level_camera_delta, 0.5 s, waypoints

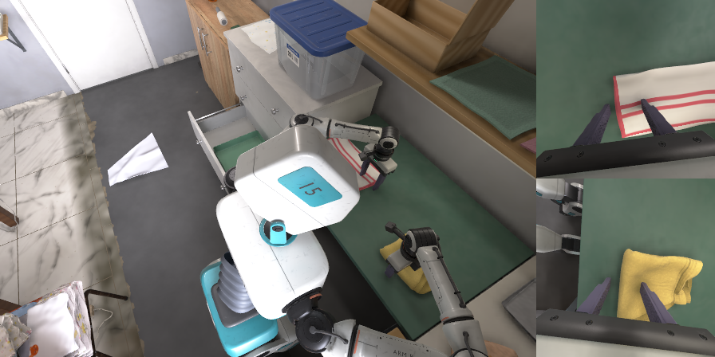R 400 996 334, 9 100 5, 88 -10 47, 67. L 378 1000 700, -2 100 3, -47 -4 88, 71. Base. Camera 1452, -3 81 58, 100 4 0

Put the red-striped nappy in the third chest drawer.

R504503503501500499485 L497502506500500500481 B500500500
